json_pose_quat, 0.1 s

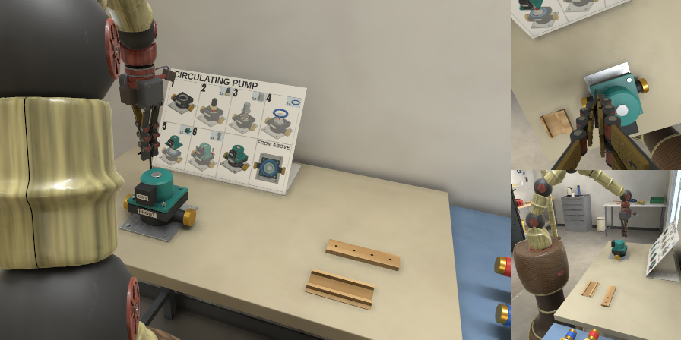R 498 441 168, 0 1 -100, -1 -100 -1, 4. Base. Camera -78 -266 618, 72 49 -49, 58 -81 4
{"arm": {"position": [0.498, 0.441, 0.168], "rotation": [0.004, -1.000, 0.007, 0.000], "gripper": 0.004}, "base": [0.000, 0.000, 0.000]}

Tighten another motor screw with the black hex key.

{"arm": {"position": [0.498, 0.443, 0.169], "rotation": [0.004, -0.995, 0.103, 0.000], "gripper": 0.000}}
